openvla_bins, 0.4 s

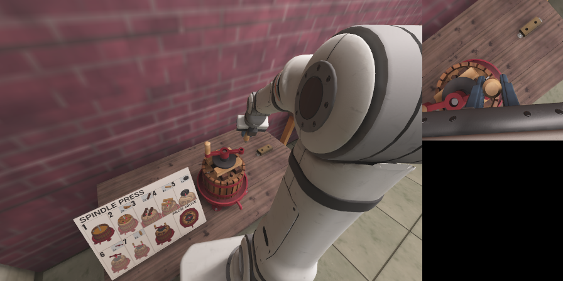R 156 -30 702, 2 36 93, 100 3 -4, 23. Base. Camera 833, 0 -73 -69

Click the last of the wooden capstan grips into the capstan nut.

116 144 123 127 124 126 0 128 128 128
